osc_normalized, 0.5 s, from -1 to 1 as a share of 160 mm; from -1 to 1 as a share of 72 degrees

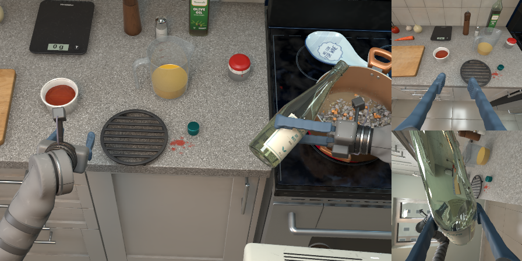R 554 -32 216, 26 95 -17, 23 -23 -94, 78. L 513 440 233, 76 0 -65, -11 -99 -13, 53. Camera -270 186 1394, 57 -1 -82, 0 -100 2

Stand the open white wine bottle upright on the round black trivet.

[0.188, 0.603, 0.006, -0.176, -0.197, 0.057, -0.10, 0.000, 0.000, 0.000, 0.000, 0.000, 0.000, 0.14]
